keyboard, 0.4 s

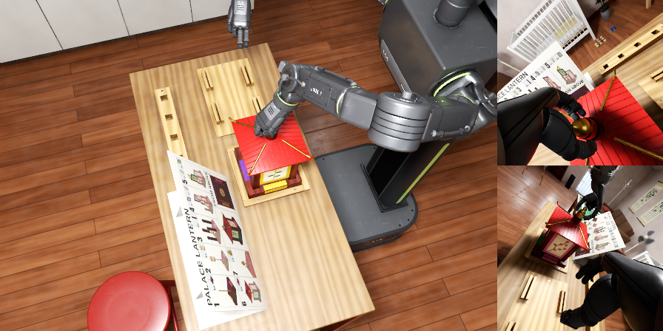R -1 1015 914, 1 100 0, -9 0 -100, 51, tips 13 8 105, 20 71 106, 5 71 105, -8 34 56, -18 33 50. L 73 1029 618, 21 97 11, 87 -23 44, 37, tips 12 -14 104, 20 -64 105, 5 -64 105, -8 -34 56, -18 -33 50. Base. Camera 1296, 1 90 44, 100 -1 0

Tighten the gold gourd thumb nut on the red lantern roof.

R> x1 L> d1 f1 s1 q49 x14 thumb 0 -4 0 index 0 7 0 middle 0 7 0
